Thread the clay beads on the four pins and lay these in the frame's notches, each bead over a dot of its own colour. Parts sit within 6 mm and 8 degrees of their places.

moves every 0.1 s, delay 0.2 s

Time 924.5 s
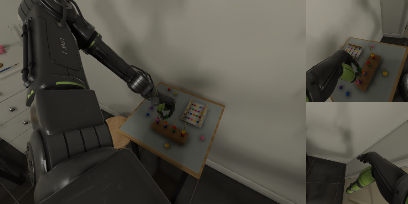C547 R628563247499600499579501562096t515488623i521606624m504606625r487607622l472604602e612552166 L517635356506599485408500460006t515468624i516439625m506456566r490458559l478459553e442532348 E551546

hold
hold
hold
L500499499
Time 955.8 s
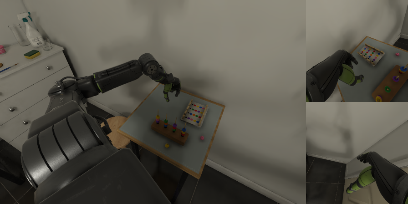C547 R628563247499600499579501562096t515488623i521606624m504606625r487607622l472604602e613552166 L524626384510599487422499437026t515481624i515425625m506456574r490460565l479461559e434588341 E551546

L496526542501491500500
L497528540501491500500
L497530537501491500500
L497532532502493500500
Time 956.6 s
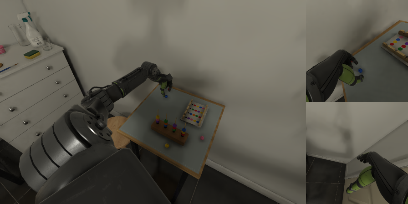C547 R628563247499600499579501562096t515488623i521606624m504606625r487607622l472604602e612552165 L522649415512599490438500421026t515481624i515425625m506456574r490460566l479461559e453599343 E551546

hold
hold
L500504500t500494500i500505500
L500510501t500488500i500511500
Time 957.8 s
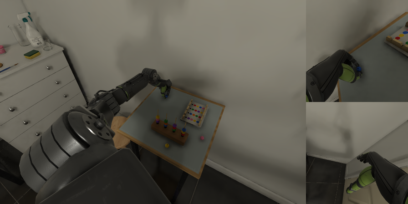C547 R628563247499600499579501562096t515488623i521606624m504606625r487607622l472604602e612552165 L523658417513599490439500421007t515469624i516438625m506456574r490460566l479461559e457601342 E551546

Lt501489496i502511496m500500497r500500497l500500497
Lr500500497
L500498499t501489497i502510497m500500497r500500497l501500497
L500490498t501491498i501508498m500500497r500500497
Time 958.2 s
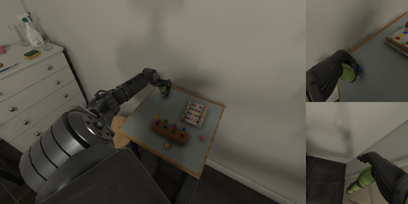C547 R628563247499600499579501562096t515488623i521606624m504606625r487607622l472604602e612552165 L522658417512599490439500421005t515467624i516440625m506456571r490460564l479461557e457601342 E551546

L499480497t501495499i500505499m500500497r500500497l501499498
L496471490t501497499i500504499m500500497r500500497l500499498
L493466481t500496499m500500497r500499498
L491465472i500505498
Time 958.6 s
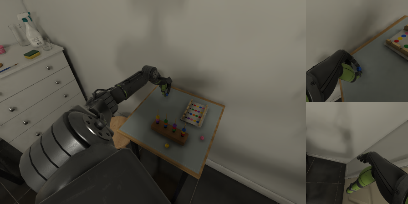C547 R628563247499600499579501562096t515488623i521606624m504606625r487607622l472604602e612552165 L522653416513599491439500421005t515467624i516439625m506456568r490460561l479460554e455600342 E551546

L489466465t500494499i500506498r500499499
L488469461t501492498i501507498m500500499r500499499l500499499
L488472459t501491498i501508498m500499498r500499498
L488474457t501490497i501509497l500499498
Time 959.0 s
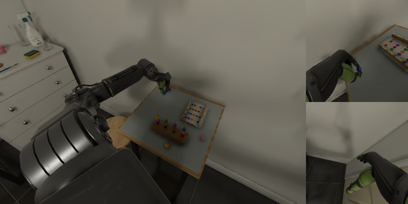C547 R628563247499600499579501562096t515488623i521606624m504606625r487607622l472604602e612552165 L518638404513599491439501420005t515468624i516440625m506456566r490459559l479460553e440595341 E551546

L488476456t501489497i501510497m500499498r500499498
L487477455i502510497
L487479455r499499499
L487481456m500500499r499499499
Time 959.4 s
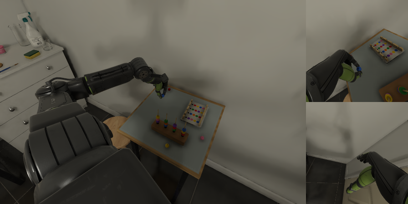C547 R628563247499600499579501562096t515488623i521606624m504606625r487607622l472604602e613552166 L512626383513599491439501420005t515467624i516440625m506455564r490458557l478459551e422583335 E551546

L486484459
L489490467
L492497477t501491497
L495500488
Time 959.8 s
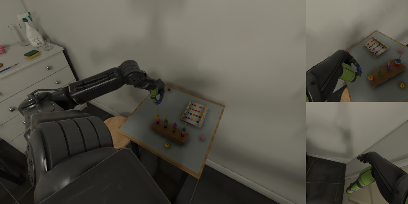C547 R628563247499600499579501562096t515488623i521606624m504606625r487607622l472604602e613552166 L507620368513599491439501420005t515467624i516440625m506455563r490457556l478458551e416588327 E551546

Lt501494498i500506498
Lt501497499i500504499m500501502r500500501l500500501
Lt501496499m500501503r500501502l500501502
L500499499r500501502
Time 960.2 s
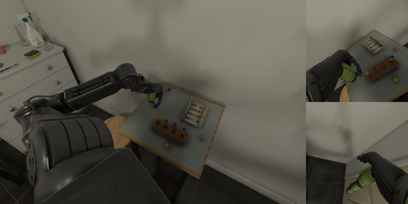C547 R628563247499600499579501562096t515488623i521606624m504606625r487607622l472604602e613552166 L506620364513599491439500420006t515468624i516440625m506455563r490457556l478458551e414590323 E551546

L502500497m500500502
L504502496
L503503497
L501503498
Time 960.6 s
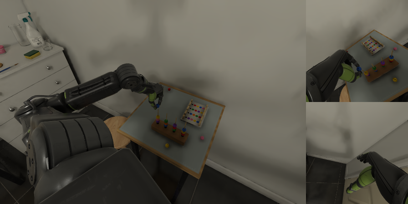C547 R628563247499600499579501562096t515488623i521606624m504606625r487607622l472604602e613552166 L506621363512599491439500420006t516468624i516439625m506456566r490458558l478459553e415590323 E551546

L500503499
L500503499
L499505499
L499508499
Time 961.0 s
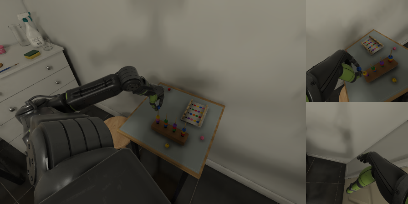C547 R628563247499600499579501562096t515488623i521606624m504606625r487607622l472604602e613552166 L507623363512599491439500420006t516468624i516439625m506456566r490458558l478459553e415591324 E551546

L500514499
L500520499
L500521500
L500518500
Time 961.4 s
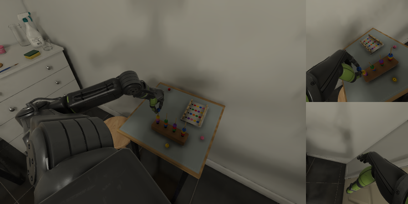C547 R628563247499600499579501562096t515488623i521606624m504606625r487607622l472604602e613552166 L507629363512599491439500420006t516468624i516439625m506456566r490458558l478459553e415593322 E551546

L499510499
L499503499
hold
hold
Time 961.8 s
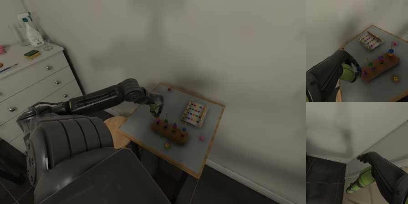C547 R628563247499600499579501562096t515488623i521606624m504606625r487607622l472604602e613552166 L507635363512599491439500420006t516468624i516439625m506456566r490458558l478459553e415595320 E551546

Lt500497500i501504499r500500501l501500501
L500496499t500499500i500501500r500500501l500500501
L500488499t500501500i500499500r500500499l500500499
L500479500t500503500i499497500r500500499l500500499
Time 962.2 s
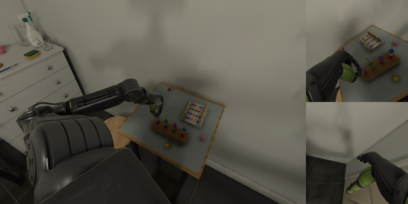C547 R628563247499600499579501562096t515488623i521606624m504606625r487607622l472604602e613552166 L507634363512599491439500420006t515468624i516439626m506456566r490458559l478459554e415595320 E551546

L500473503t500505500i499495500
L502470507500498500500t500513500i499487500m500500502r500501503l500500502
L506475518500495500500t500510500i500489500m500499503r500502503
L509484529500493500500m500499504r500502504l501502503
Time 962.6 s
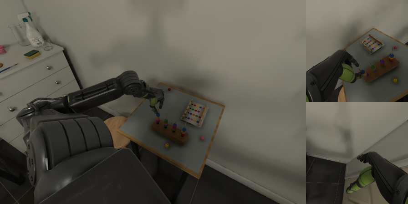C547 R628563247499600499579501562096t515488623i521606624m504606625r487607622l472604602e613552166 L508624364513599491440500420016t515474624i515433626m506456567r490459559l478459553e416591324 E551546

L512495539500491500500m500501505r500501503l501502503e515475529
L514503546500489500500m500501504l501501503e519472531
L513508547500487500500m500501503r500500502e522483526
L511511544501487500500r500500502l501500502e526504518
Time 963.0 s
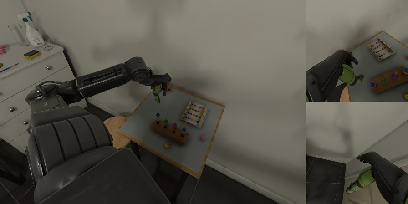C547 R628563247500600499579501562096t515488623i521606624m504606625r487607622l472604602e613552166 L512620378513599492449500414026t515481624i515425626m506456572r490461563l478461557e420584333 E551546

L511514543501487500500m500500501l500500502
L513518544501486499500m500500501r500499501
L515521544501486500500r500499501
L515523544501486500500
